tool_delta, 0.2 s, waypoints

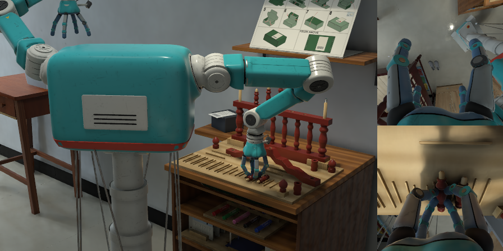R 231 716 1700, 0 100 0, 7 0 -100, 18, tips 0 -12 122, 19 0 121, 0 19 121, -13 0 122. L -464 242 2003, 0 100 0, 99 0 -11, 126, tips 0 73 123, 73 0 123, 0 -73 123, -73 0 123. Base. Camera 746, 0 30 95, 100 1 0

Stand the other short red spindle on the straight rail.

R502501493500500500485t500510495i490500496m499489495r514500492 L500501500 B500500500
